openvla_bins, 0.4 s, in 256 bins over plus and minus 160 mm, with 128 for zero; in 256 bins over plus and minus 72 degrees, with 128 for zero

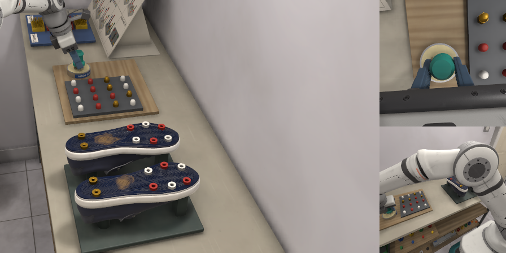R -360 -210 1594, 24 69 68, 33 60 -73, 36. Base. Camera 1663, 10 -79 -60

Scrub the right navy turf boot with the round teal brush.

125 121 137 128 128 128 1 128 128 128
